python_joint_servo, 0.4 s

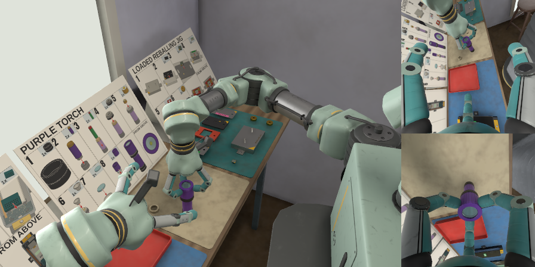R joints 87 44 -81 112 -131 121 86, 457 -207 96, -1 -2 -100, -51 86 -1, 33, tips 0 -22 131, 24 12 130, -20 15 129. L joints 73 32 -41 109 -104 98 -133, 449 23 282, -3 -80 -60, -100 0 5, 142, tips 0 82 147, 71 -41 147, -71 -41 147. Torso joints 310. Camera 233 420 794, 22 -76 -61, -96 -27 -1
right.servo_j([1.517, 0.764, -1.422, 1.950, -2.292, 2.110, 1.497])
right.gripper.move(0.033)
right.move_thumb(0.000, -0.022, 0.131)
right.move_index(0.024, 0.012, 0.130)
right.move_middle(-0.020, 0.015, 0.129)
left.servo_j([1.271, 0.564, -0.708, 1.905, -1.818, 1.702, -2.320])
left.gripper.move(0.142)
left.move_thumb(0.000, 0.082, 0.147)
left.move_index(0.071, -0.041, 0.147)
left.move_middle(-0.071, -0.041, 0.147)
torso.move(0.310)

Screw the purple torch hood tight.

right.servo_j([1.425, 0.759, -1.343, 1.946, -2.377, 2.183, 1.992])
right.gripper.move(0.018)
right.move_thumb(0.000, -0.003, 0.120)
right.move_index(-0.002, -0.001, 0.114)
right.move_middle(0.001, -0.001, 0.114)
left.servo_j([1.273, 0.562, -0.711, 1.899, -1.818, 1.702, -2.323])
